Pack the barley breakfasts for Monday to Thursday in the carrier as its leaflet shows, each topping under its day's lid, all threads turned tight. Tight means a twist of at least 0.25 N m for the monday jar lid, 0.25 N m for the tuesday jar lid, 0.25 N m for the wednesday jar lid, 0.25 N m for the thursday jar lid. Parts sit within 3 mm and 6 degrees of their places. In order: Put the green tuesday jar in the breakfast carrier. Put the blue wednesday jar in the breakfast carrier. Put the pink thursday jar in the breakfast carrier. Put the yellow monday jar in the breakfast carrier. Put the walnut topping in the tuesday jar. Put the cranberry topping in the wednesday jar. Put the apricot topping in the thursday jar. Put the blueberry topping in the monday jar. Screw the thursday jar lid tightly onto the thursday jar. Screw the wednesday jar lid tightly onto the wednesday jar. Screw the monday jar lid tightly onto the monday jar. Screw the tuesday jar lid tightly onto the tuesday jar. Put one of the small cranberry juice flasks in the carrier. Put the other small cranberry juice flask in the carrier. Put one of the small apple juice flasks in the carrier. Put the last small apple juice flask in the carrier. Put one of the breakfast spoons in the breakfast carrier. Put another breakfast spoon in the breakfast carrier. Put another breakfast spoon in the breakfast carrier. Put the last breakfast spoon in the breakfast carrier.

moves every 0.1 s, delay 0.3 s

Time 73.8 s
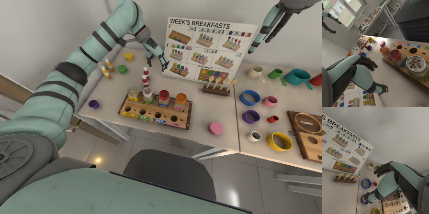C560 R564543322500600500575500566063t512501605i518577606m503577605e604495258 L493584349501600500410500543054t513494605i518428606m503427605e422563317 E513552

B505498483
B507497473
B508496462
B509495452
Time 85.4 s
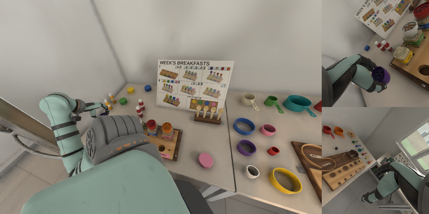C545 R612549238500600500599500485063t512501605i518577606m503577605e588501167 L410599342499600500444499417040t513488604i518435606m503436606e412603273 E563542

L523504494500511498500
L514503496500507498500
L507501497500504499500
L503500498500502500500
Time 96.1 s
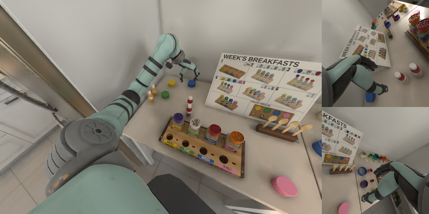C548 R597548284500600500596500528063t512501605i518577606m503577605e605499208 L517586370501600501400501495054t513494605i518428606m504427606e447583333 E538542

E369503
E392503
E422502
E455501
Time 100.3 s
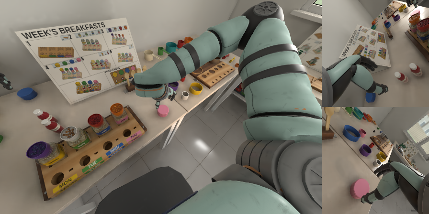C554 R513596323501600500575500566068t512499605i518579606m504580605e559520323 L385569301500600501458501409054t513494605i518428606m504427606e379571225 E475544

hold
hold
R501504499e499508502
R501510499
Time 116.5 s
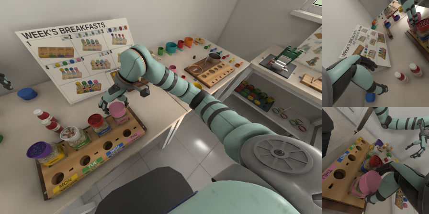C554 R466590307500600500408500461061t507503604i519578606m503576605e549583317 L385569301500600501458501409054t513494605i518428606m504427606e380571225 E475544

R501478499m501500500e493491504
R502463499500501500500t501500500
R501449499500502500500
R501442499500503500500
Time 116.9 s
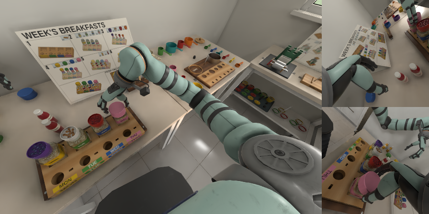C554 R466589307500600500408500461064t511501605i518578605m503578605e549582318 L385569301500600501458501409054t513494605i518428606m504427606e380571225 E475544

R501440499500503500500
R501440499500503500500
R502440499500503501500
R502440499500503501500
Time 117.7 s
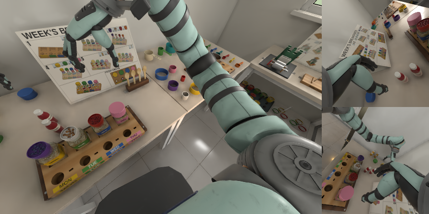C554 R466539307500600500405500469064t512501605i518578605m504578605e538549325 L385569301500600501458501409054t513494605i518428606m504427606e380571225 E475544

R533456515500504501500
R543467521501504500500
R549478524501503500500
R552487525500503500500
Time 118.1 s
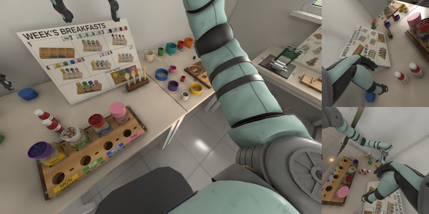C554 R473516311500600500404500473064t512501605i518578605m504578605e539530324 L385570301500600501458501409054t513494605i518428606m504427606e380571225 E475544

R554494525500503500500
R554499525500503500500
R554500526500503499500
R553501526500503499500e540500490
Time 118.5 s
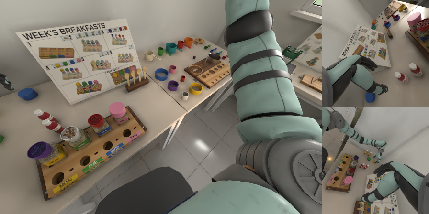C554 R494507321499600500402499478064t512501605i518578605m504578605e555522324 L385570301500600501458501409054t513494605i518428606m504427606e380571225 E475544

R553501525500503499500e535499489
R553502526501503499500
R553501526501503499500
R553502525500504499500
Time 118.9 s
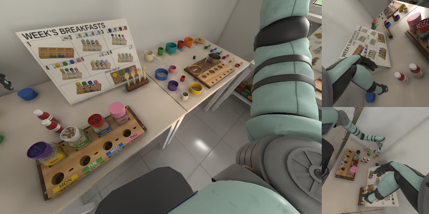C554 R515507332499600500402499482064t512501605i518578605m504578605e575522320 L385569301500600501458501409054t513494605i518428606m504427606e379571225 E475544

R553501525500504499500
R553501526501503498500
R552502526501503498500
R552505526500504499500e502480489
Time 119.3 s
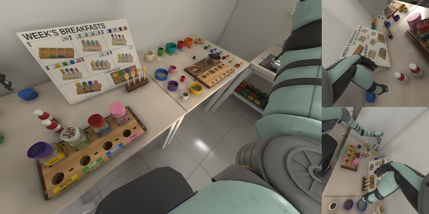C554 R541508345499600500401498488064t512501605i518578605m504578605e590520313 L385569301500600501458501409054t513494605i518428606m504427606e379571225 E475544

R551509526e494478491
R547515522501503498500e492483496
R538520517502504498500e496495502
R525523512e500506503
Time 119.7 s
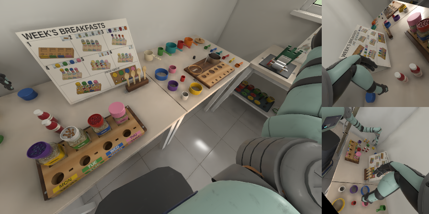C554 R565510357498600499400498492064t512501605i518578605m504578605e595512306 L385569301500600501458501409054t513494605i518428606m504427606e379571225 E475544

R512521505501501498500
R503513501
R500504499500501499500
hold
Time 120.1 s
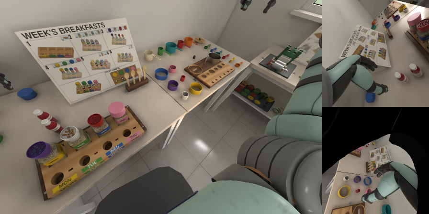C554 R579519364499600500400499496064t512501605i518578605m504578605e594510305 L385569301500600501458501409054t513494605i518428606m504427606e379571225 E475544

hold
hold
hold
hold
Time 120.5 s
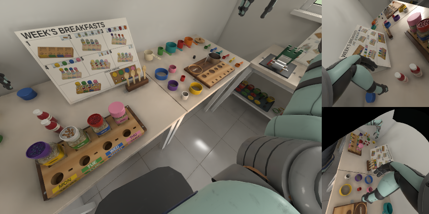C554 R579521364500600500400500497064t512501605i518578605m504578605e597512305 L385569301500600501458501409054t513494605i518428606m504427606e379571225 E475544

R498499497
hold
hold
hold
B501496500
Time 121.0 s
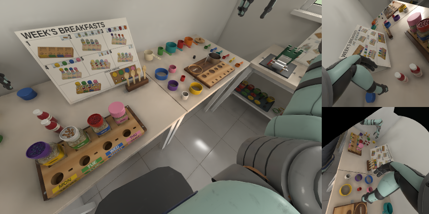C555 R579521364500600500400500497064t512501605i518578605m504578605e597512304 L385569301500600501458501409054t513494605i518428606m504427606e379571225 E475544

B504484501
B507470502
B509463502
B508466501
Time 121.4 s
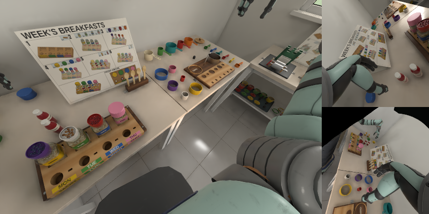C554 R579521364500600500400500497064t512501605i518578605m504578605e598512305 L385569301500600501458501409054t513494605i518428606m504427606e380571225 E475544

B505477501
hold
hold
hold
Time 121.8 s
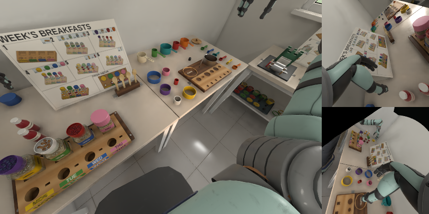C555 R579523364499600499400499497064t512501605i518578605m504578605e594512302 L385568301499600500458500409054t513494605i518428606m504427606e376571222 E475544

hold
hold
hold
hold
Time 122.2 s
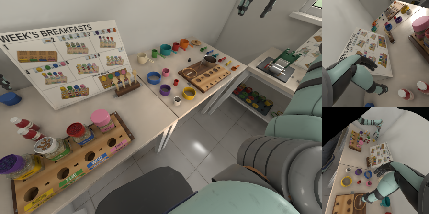C554 R579520364501600501400501497064t512501605i518578605m504578605e599512305 L385569301500600501458501409054t513494605i518428606m504427606e380571225 E475544

hold
hold
hold
E504500
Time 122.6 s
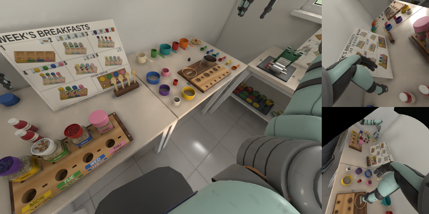C555 R579522364500600500400500497064t512501605i518578605m504578605e597512304 L385569301499600501458500409054t513494605i518428606m504427606e379571224 E475544

E523499
E554497
E588494
E615492
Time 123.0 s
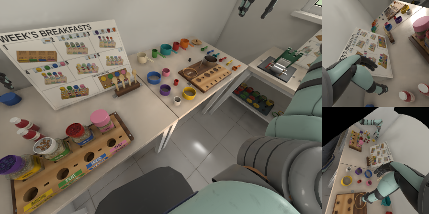C555 R580521363500600500400500498064t512501605i518578605m504578605e598512303 L386569302500600501457501410054t513494605i518428606m504427606e379571226 E475544

E632491
E636492
E627492
E604494
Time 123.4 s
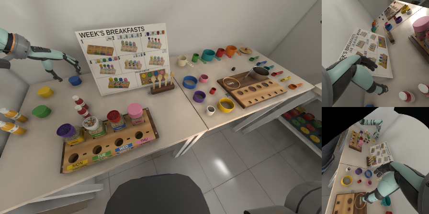C554 R625521323500600500406500535064t512501605i518578605m504578605e619512261 L421569339500600501427501432054t513494605i518428606m504427606e387571271 E498542

E570496
hold
hold
hold
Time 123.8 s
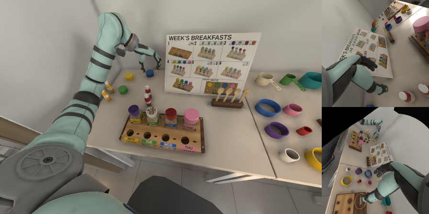C551 R655523248500600500437500577064t512501605i518578605m504578605e620514197 L487570363500600501403501477054t513494605i518428606m504427606e423572321 E528540

hold
hold
hold
hold
L498503511500493500500t500506500i500494500m500494500
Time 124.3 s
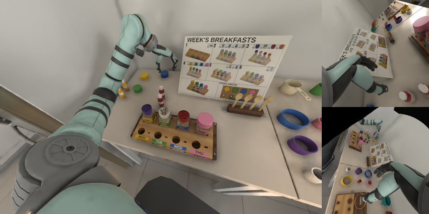C550 R657523235500600500443500582064t512501605i518578605m504578605e617514187 L499570363500600501401501486054t513494605i518428606m504427606e431573327 E533540

L496507525500485500500t500507500i500493500m500493500
L495511538500479500500
L494514547500474500500
L494515551501471500500
L494516551501470500500e522501503
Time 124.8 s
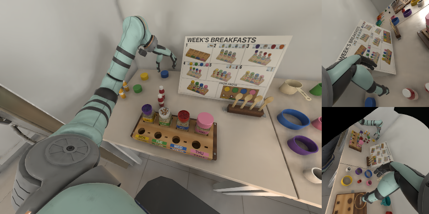C550 R657523235500600500443500582064t512501605i518578605m504578605e617514187 L498573371500600500404500471065t513499605i518422606m504422606e432573327 E533540

L494516551501470500500
L494517550502471500500
L494520549502471501500
L494523546502471501500
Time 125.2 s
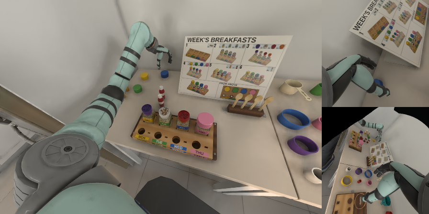C550 R657523234500600500443500582064t512501605i518578605m504578605e617514187 L496580394500600499426499433068t513501605i518421606m504420606e440573328 E533540

L495525537502474500500
L497525526502478500500
L497520514502484501500
L498514505502490500500
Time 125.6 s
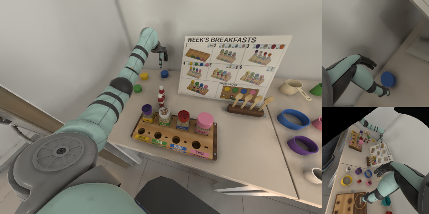C550 R657523234500600500443500582064t512501605i518578605m504578605e616514187 L493591415500600498461498408068t513501605i518421606m504420606e451567331 E533540

L498509500502494500500
L499504498
L499501498
hold
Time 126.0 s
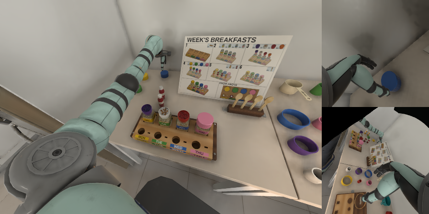C550 R656523234500600500443500582064t512501605i518578605m504578605e616514187 L493599421500600499481499402068t513501605i518421606m504420606e458563331 E533540

hold
hold
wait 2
L498499498
hold
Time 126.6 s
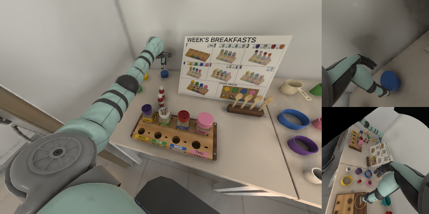C550 R656523234500600500443500582064t512501605i518578605m504578605e616514187 L493600421500600500482500402068t513501605i518421606m504420606e458564331 E533540

L498498497
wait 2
L499504498
L499510497
L499516497
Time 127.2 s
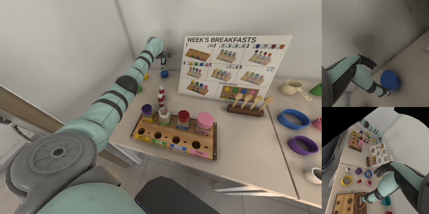C550 R656523234500600500443500582064t512501605i518578605m504578605e616514187 L492600421500600500482500402068t513501605i518421606m504420606e457565331 E533540

L499520497
L499519498
L499516498
L499512498
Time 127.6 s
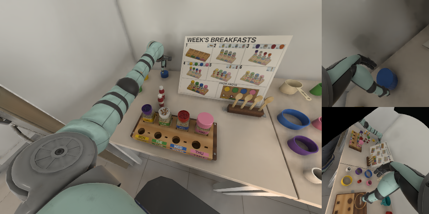C550 R656523234500600500443500582064t512501605i518578605m504578605e616514187 L493606420500600500482500402068t513501605i518421606m504420606e457567330 E533540

L499507498
L499502497
hold
hold
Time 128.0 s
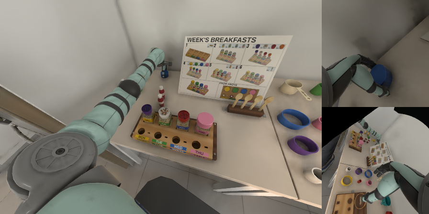C550 R656523234500600500443500582064t512501605i518578605m504578605e616514187 L493613421500600500482500402068t513501605i518421606m504420606e459569329 E533540

hold
Lt500495500i500504500m500505500
Lt500489500i500510500m500511500
Lt500488500i500510500m500512500
Lt500489500i500510500m500512500
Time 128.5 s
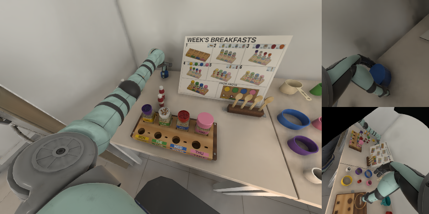C550 R656523234500600500443500582064t512501605i518578605m504578605e616514187 L493614420500600500482500402068t513501605i518421606m504420606e458570329 E533540

Lt500498500i500499500m500500499
Lt500491500i500503500m500501499
Lt500484499i500507500m500503499
Lt500483498i499509499m500505499
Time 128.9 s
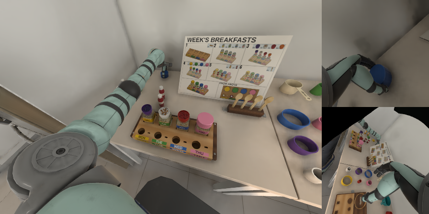C550 R656523234500600500443500582064t512501605i518578605m504578605e616514187 L493614420500600500482500402053t513494605i518429606m504429606e458570329 E533540

L498491496t501483498i499511499m500507499
L495479492500503500500
L489471481500508499500
L481467465500512499500
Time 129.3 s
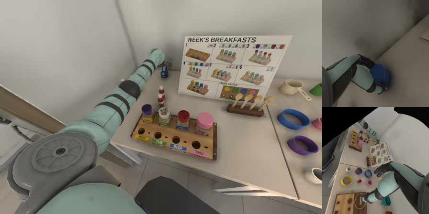C550 R656523234500600500443500582064t512501605i518578605m504578605e616514187 L493613420500600500482500402052t513492605i518428606m503428605e458570329 E533540

L475466454499515500500e450521489
L475468450499516500500e452512488
L481471447499517500500
L489474445498517500500
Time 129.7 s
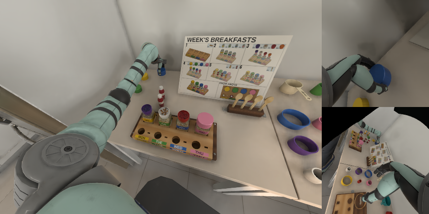C550 R656523234500600500443500582064t512501605i518578605m504578605e616514187 L487601409500600501469501405051t513492605i518428605m503428605e445577327 E533540

L498477443498517500500
L506480442498517500500
L513484441498516500500
L519487442498516500500e491496498
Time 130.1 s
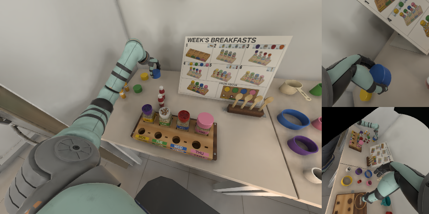C550 R657523235500600500443500582064t512501605i518578605m504578605e617514187 L481589386501600502446502416051t513492605i518428605m503428605e425582321 E533540

L523490442498517500500e498497501
L525491443498517500500e503495504
L527491445498517500500e507494506
L528492444498517500500e512493509
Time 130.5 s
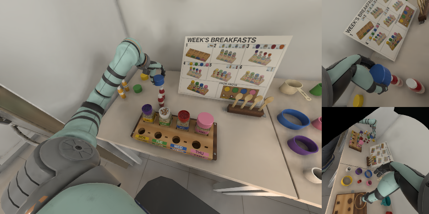C550 R657523235500600500443500582064t512501605i518578605m504578605e617514187 L488583360500600502427502432051t513492605i518428605m503428605e416581318 E533540

L528492444498517500500e517493511
L528492444498517499500e522493512
L525493448499515499500e525495512
L521497456499513500500e525498510
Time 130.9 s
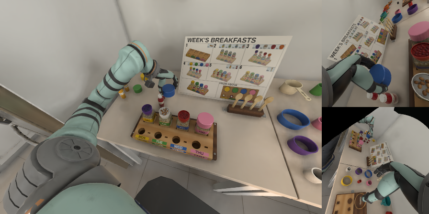C550 R657523235500600500443500582064t512501605i518578605m504578605e617514187 L500580335500600501412500452051t513492605i518428605m503428605e418578320 E533540

L516501467499510499500e521503505
L510506479499507499500
L505507489499505499500
L501505496499503500500
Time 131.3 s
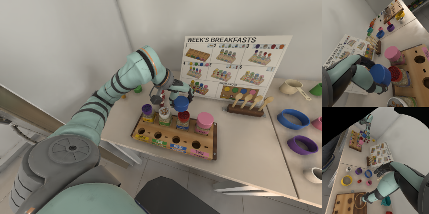C550 R657523235500600500443500582064t512501605i518578605m504578605e616514187 L510579315500600501404500472051t513492605i518428605m503428605e428575325 E533540

L499503499
L499501499
Lt500484498m501507499
hold
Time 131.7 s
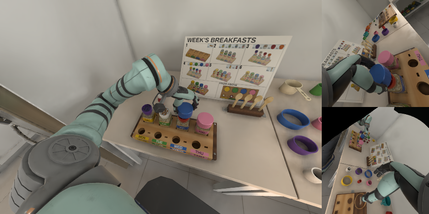C550 R657523235500600500443500582064t512501605i518578605m504578605e617514187 L513581311500600500403500478051t513492605i518428605m503428605e431578325 E533540

hold
L498499500
hold
L497501500
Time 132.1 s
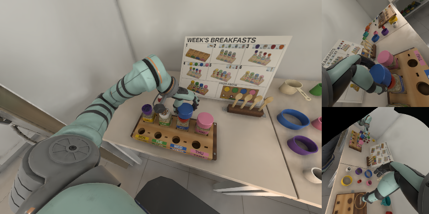C550 R657523235500600500443500582064t512501605i518578605m504578605e616514187 L513582311500600500403500478052t513493604i518428605m504428605e431579325 E533540

L496503500
L497503500
L498503499
L499504499
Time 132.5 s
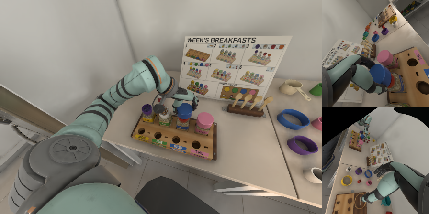C550 R657523235500600500443500582064t512501605i518578605m504578605e616514187 L512583311500600500403500478052t513493604i518428605m504428605e431579324 E533540

L499505499
L499507500
L499508500e501514493
L499508499
